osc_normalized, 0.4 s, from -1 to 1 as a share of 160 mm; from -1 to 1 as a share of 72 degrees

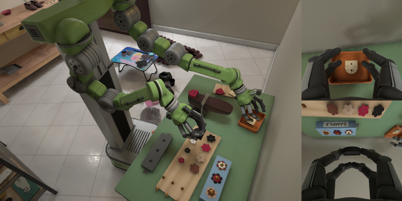R 586 -243 1019, 76 -13 -64, 17 98 0, 37, tips 18 -26 146, 18 27 146, -18 5 140, -18 -5 140. L 829 38 876, 67 -26 -69, -36 -93 0, 53, tips 18 35 147, 18 -35 147, -18 -34 147, -18 35 147. Base. Camera 621 -666 1669, -34 60 -73, 92 37 -12

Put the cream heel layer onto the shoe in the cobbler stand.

[0.000, 0.000, 0.000, 0.000, 0.000, 0.000, 0.65, 0.000, 0.000, 0.000, 0.000, 0.000, 0.000, 0.000, 0.000, 0.000, 0.000, 0.000, 0.000, 0.000, 0.000, 0.000, 0.000, 0.000, 0.000, -0.96, 0.000, 0.222, 0.005, 0.000, -0.231, 0.001, 0.000, -0.230, 0.002, 0.000, 0.227, 0.001, 0.000, 0.000, 0.000]
